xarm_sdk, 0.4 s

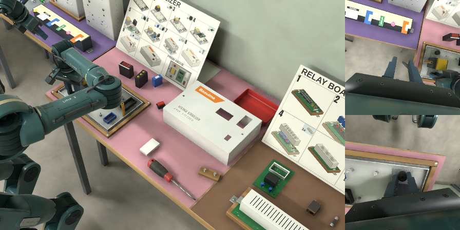R 409 20 32, 0 0 -100, -35 94 0, 24. L 447 220 178, 43 -1 -90, 0 -100 1, 30. Base. Camera -172 -1015 1214, 48 44 -76, 67 -74 0
right.set_servo_cartesian([408.8, 19.9, 31.5, -179.8, 0.1, -159.4])
right.set_gripper_position(183)
left.set_servo_cartesian([446.7, 219.8, 178.2, 179.3, -25.5, 0.4])
left.set_gripper_position(235)
base.move(0.0, 0.0, 0.0)

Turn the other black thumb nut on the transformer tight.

right.set_servo_cartesian([408.1, 20.5, 31.5, -180.1, 0.4, -209.7])
right.set_gripper_position(0)
left.set_servo_cartesian([446.7, 219.9, 178.2, 179.3, -25.5, 0.5])
base.move(0.1, -0.2, 0.0)
